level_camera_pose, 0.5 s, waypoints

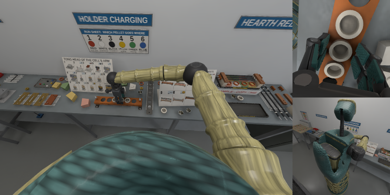R -210 721 505, 1 100 -1, 6 0 100, 57. Base. Camera 1638, 0 81 59, 100 0 0
R447680376501600499506500600057 B500500500

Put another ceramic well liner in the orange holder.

R455665376501600499511501599057
